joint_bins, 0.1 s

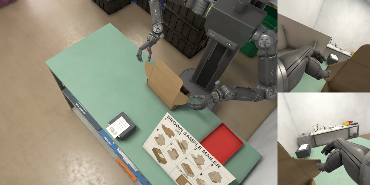R joints 114 87 -137 131 -2 -39 151, 506 -290 993, 58 57 -58, 77 -62 16, 33, tips 13 18 104, 18 63 105, 3 66 105, -11 62 102, -23 64 92. L joints 23 39 -35 116 23 -30 92, 552 71 981, 32 -88 -35, -95 -27 -16, 30, tips 13 -20 104, 17 -62 105, 3 -64 105, -11 -62 102, -23 -64 92. Torso joints 708. Base. Camera 1203 162 2084, -40 -27 -88, -63 78 4

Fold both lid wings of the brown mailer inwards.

108 124 145 127 124 124 132 87 128 130 128 128 126 128 128 127 128 128 125 128 128 125 128 130 125 124 125 123 128 131 80 128 123 127 128 130 128 128 128 128 128 130 128 128 130 128 128 128 128 128
